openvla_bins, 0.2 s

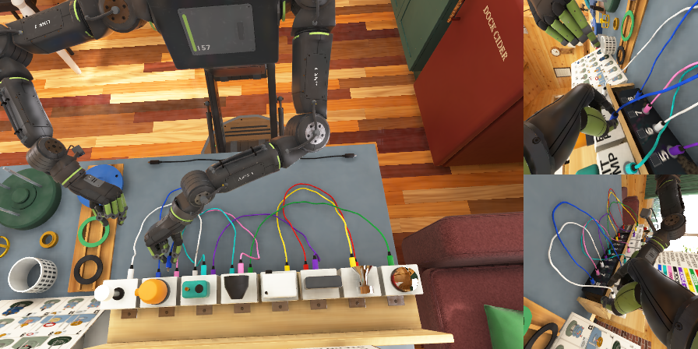R -389 121 855, 5 93 38, 100 -6 2, 12, tips 15 28 124, 15 66 125, 7 43 74, -10 40 66, -22 39 60. L -233 212 824, 7 92 38, 100 -6 -3, 1, tips 13 -36 124, 16 -59 125, 7 -45 63, -10 -43 56, -22 -42 51. Base. Camera 988, -4 -37 -93

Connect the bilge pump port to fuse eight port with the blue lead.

128 128 128 128 128 128 32 128 128 128 128 128 128 128 128 128 128 128 128 128 128 128 128 131 128 128 128 128 0 128 133 130 127 124 130 128 128 128 128 128 128 128 128 128 128 128 128
